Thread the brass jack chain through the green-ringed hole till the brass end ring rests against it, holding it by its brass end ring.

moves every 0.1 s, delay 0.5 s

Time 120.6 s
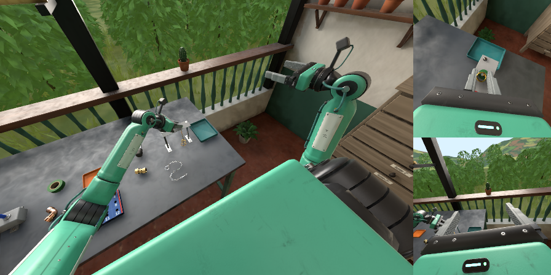C550 R560557380437512576577497564110e595636303 L460632383548568555575500434027e402622269

L499495498
L499490498
L499485497
L497478496
L494472493
L490468488
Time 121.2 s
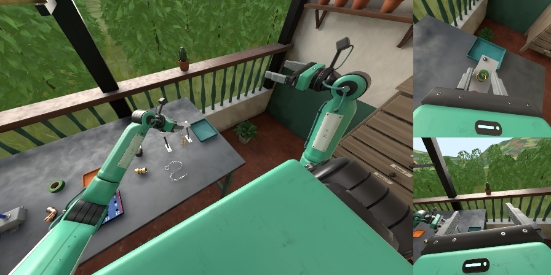C550 R560557380437512576577497564110e595636303 L459631383548569554575500434044e402622269

L486467484
L483468481
L484472482e488496495
L487479485e491498496
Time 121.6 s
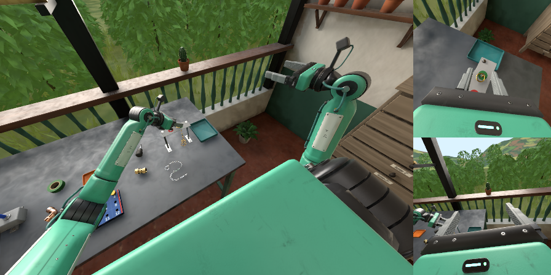C550 R560557379437512576577497564110e595636303 L459624382548569554575500434044e399619271

L492488489
L496494494
hold
L500499499
